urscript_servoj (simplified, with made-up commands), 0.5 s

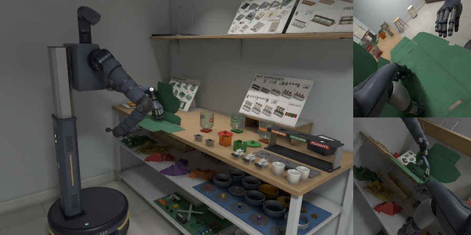R joints 34 39 -122 101 -71 -68 125, 313 -80 731, 51 31 -80, 69 42 60, 96, tips 15 -13 123, 21 105 124, 4 107 125, -12 107 121, -28 104 102. L joints 46 13 -52 55 78 -70 -75, 559 37 797, 1 -1 -100, 12 99 0, 75, tips 15 -2 125, 21 -92 125, 4 -91 125, -12 -92 122, -27 -94 108. Torso joints 756. Base. Camera -497 -1687 1354, 57 78 -26, 81 -58 2
right: servoj([0.5976, 0.6876, -2.1352, 1.7562, -1.2431, -1.1908, 2.1782])
right: rq_move(0)
right: set_thumb([0.015, -0.013, 0.123])
right: set_index([0.021, 0.105, 0.124])
right: set_middle([0.004, 0.107, 0.125])
right: set_ring([-0.012, 0.107, 0.121])
right: set_little([-0.028, 0.104, 0.102])
left: servoj([0.8083, 0.2244, -0.9013, 0.9631, 1.3559, -1.2228, -1.3139])
left: rq_move(57)
left: set_thumb([0.015, -0.002, 0.125])
left: set_index([0.021, -0.092, 0.125])
left: set_middle([0.004, -0.091, 0.125])
left: set_ring([-0.012, -0.092, 0.122])
left: set_little([-0.027, -0.094, 0.108])
set_torso([0.756])
set_base([0.000, 0.000, 0.0000])

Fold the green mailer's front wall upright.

right: servoj([0.5778, 0.6629, -2.1300, 1.6943, -1.2822, -1.2019, 2.2243])
left: servoj([0.8049, 0.2135, -0.9021, 0.9262, 1.3576, -1.2150, -1.3373])
left: rq_move(50)
left: set_thumb([0.014, -0.003, 0.125])
left: set_index([0.022, -0.093, 0.125])
left: set_middle([0.003, -0.095, 0.126])
set_base([0.000, 0.000, -0.0004])
